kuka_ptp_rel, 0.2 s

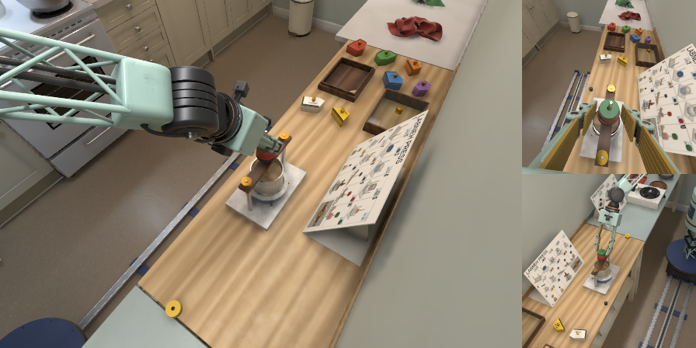R joints -29 51 71 35 31 123, 967 625 1073, 29 50 -82, 86 -51 0, 61. Torso joints 161. Base. Camera 1001 149 1626, -5 56 -83, 100 5 -3

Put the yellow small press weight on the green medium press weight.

PTP_REL {A1 0.50, A2 -1.77, A3 1.91, A4 0.36, A5 0.16, A6 -0.75}
